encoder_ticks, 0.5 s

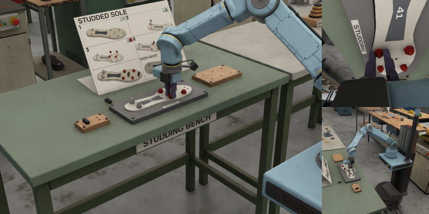R joints 7 54 39 79 -56 69 -76, 652 150 920, 1 0 -100, 99 11 1, 15. Torso joints 528. Base. Camera -480 1065 1608, 71 -54 -45, -62 -79 -3
2126,2668,2492,2949,1408,2838,1181,15,528,0,0,2048

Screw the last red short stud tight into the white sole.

2061,2648,2383,2928,1520,2812,1801,0,528,0,0,2048
